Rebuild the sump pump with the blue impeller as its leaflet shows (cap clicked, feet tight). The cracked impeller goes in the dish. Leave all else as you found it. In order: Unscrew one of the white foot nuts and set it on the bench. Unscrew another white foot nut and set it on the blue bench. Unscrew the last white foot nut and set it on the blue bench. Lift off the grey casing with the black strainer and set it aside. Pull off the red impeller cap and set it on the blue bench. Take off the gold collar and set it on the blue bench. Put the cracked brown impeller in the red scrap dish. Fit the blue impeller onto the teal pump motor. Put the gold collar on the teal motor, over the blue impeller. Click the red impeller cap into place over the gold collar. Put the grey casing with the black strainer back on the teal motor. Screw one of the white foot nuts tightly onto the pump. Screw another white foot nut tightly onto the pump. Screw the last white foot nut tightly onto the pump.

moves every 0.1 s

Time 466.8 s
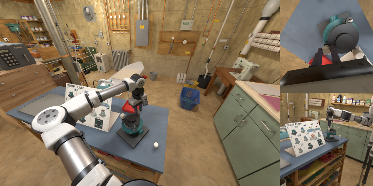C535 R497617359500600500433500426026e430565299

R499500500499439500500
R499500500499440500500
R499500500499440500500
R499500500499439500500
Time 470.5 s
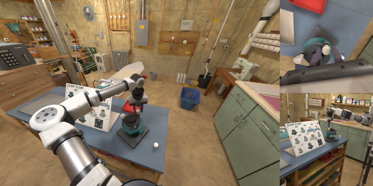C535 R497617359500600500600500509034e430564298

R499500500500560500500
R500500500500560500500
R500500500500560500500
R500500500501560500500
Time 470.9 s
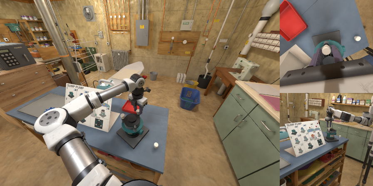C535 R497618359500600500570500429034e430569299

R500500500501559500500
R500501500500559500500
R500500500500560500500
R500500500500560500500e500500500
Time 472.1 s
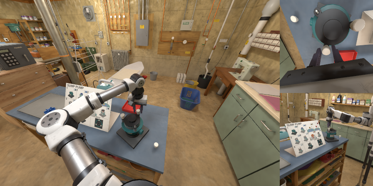C535 R497617359500600500404500527034e430571300

R500500501500535500500
R500500500500509500500
R499500500500478500500
R499500500500454501500
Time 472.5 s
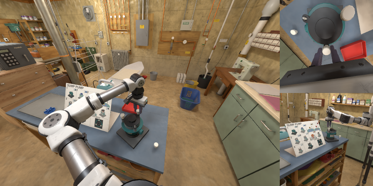C535 R497617359500600500410501544026e430571300

R499500500500442501500
R499500500500440500500
R499500500499440500500
R499500500499440500500
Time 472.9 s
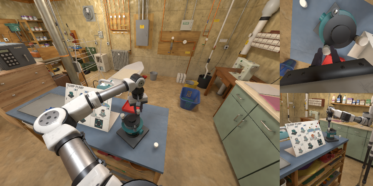C535 R497617359500600500408500461026e430567299

R499500500499439500500
R499500500499439500500
R499500500499440500500
R499500500499440500500e502489499
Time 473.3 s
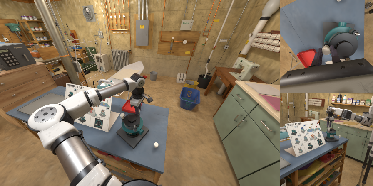C535 R497617359500600501471501404026e430562298

R499500500499440500500
R499500500499440500500
R499499500499440500500
R500499500499439500500
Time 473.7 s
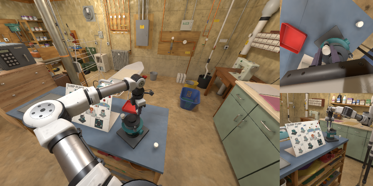C535 R497618359500600501555501416026e431556297

R500499500499439499500
R500499500499440499500e502495499
R500499500499441499500e500501500
R500499500499440499500e501496499
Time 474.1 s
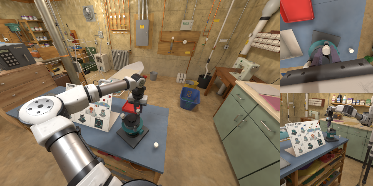C535 R497617359499600501599501489026e432553296

R500499500499440499500e499503501
R500499500499440499500
R500499500500440499500e500501500
R500499500500440500500e499503500
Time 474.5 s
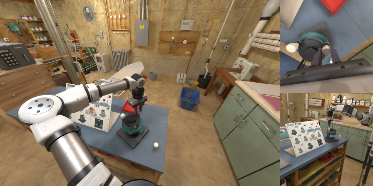C535 R497617359500600500572500570026e432552296

R500499500500441500490
R500499500500441500500e499502500
R500499500500440500500e499502500
R500499500500444499500
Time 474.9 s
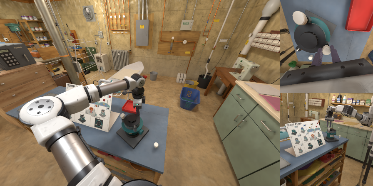C535 R497617359500600500493500600026e432553296

R500499500500464499500
hold
R500499500500498500500
hold
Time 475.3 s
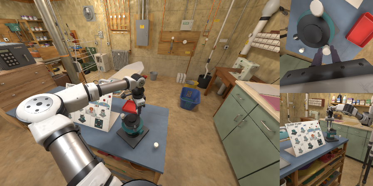C535 R497617359500600500462500593026e433550295

hold
hold
R500499500500500500510
R500499500500500500509
R500500500
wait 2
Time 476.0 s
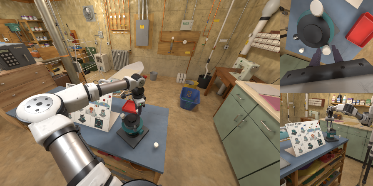C535 R497617359500600500462500593035e433550296

hold
R500500500500513500500
R500500500500536500500
R500500500500553500500
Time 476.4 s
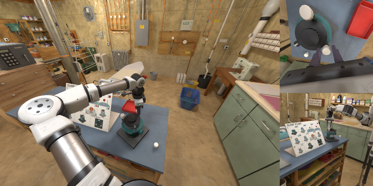C535 R497617359500600500495500600035e432552296

R500500500500559500500e495520504
R500500500500560500500
R500501500500560500500
R500500500501560500500
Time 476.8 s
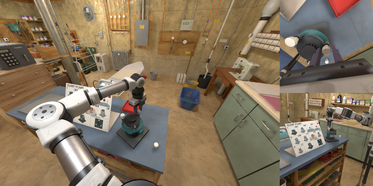C535 R497617359500600500574500567035e431559298

R500500499500559500500
R499500500500559500500
R500501500500560500500
R500500500501560500500
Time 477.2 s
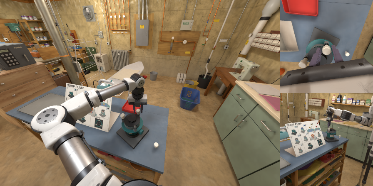C535 R497617359500600500599500487035e430565299

R500500500501560500500
R499500500500560500500
R500500500500559500500
R500500500500559500500
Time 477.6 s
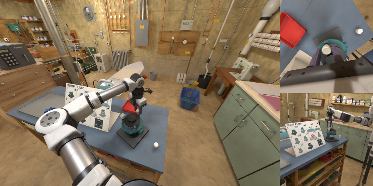C535 R497617359500600500554500416035e430569299

R500500500500560500500
R500500500500560500500
R500500500501560500500e500496499
R500500500501560500500
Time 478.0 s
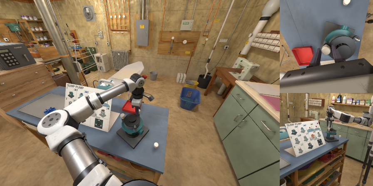C535 R497617359500600500469500405035e430571300

R500500500500560500500
R500500500500559500500
R500500500500559500500
R500500500500560500500e500490498
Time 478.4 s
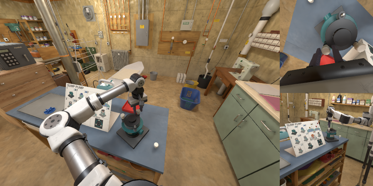C535 R497617359500600500407500463035e430573300

R500500500500560500500
R500500500501560500483
R500501500501560500500
R500500500500546500500
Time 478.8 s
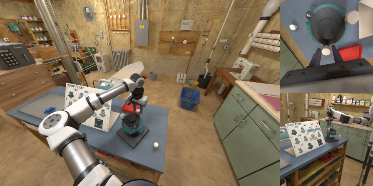C535 R497617359500600500411500546035e430572300

R500500500500523500500
R500500500500493500500
R499500501500464500500
R499500500500447501500
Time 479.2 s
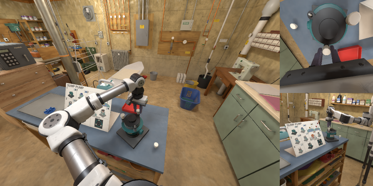C535 R497617359500600500403500525026e430572300

R499500501500441501500
R499500501500439500500
R499500501499439500500
R499500501499439500500
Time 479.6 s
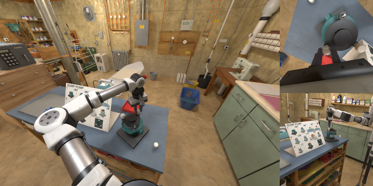C535 R497617359500600500418500442026e430568299

R499500501499439500500
R499500500499439500500
R499500500499439500500
R499500500499439500500
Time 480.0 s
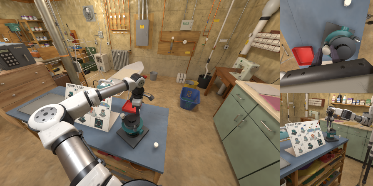C535 R497617359500600500492500400026e430562298

R499500500499440500500
R499499500499440500500
R499499500499439500500
R499499500499439500500
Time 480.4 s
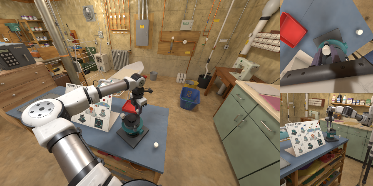C535 R497617359500600501571501430026e431556297

R499499499499439500500
R499499499499439499500e501495499
R500499499499440499500e499503501
R500499499499440499500
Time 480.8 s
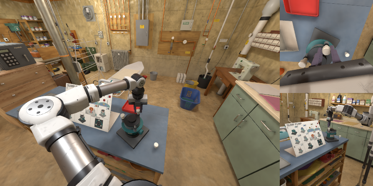C535 R497617359499600501600501510026e432553296

R500499499499439499500e499504501
R500499499499439499500
R500499499499440499500e500501500
R500499499500441499500e499503500
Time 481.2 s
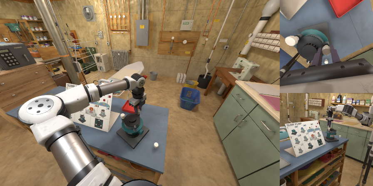C535 R497617359499600500555500583026e432552296

R501499499500440499500
R501499500500440499500e503489498
R501499500500440499500
R501499500500454499500
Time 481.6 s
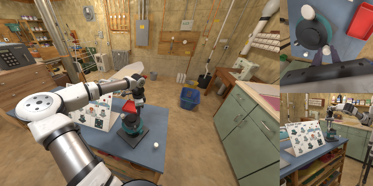C535 R497617359499600500473500596026e434549295

R501499500500477499500
hold
hold
R501499500500500499510
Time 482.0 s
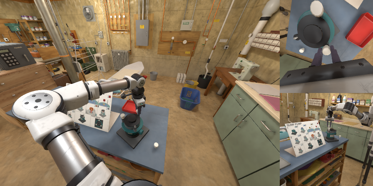C535 R497617359499600500462500593026e434547295

R501499500500500499508
hold
R501500500
hold
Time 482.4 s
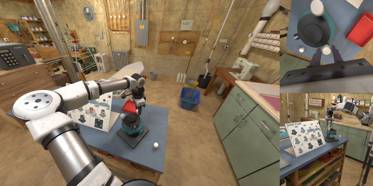C535 R497617359500600500462500592034e434547295

hold
R500500500500504500500
R500500500500524500500
R500500500500546500500
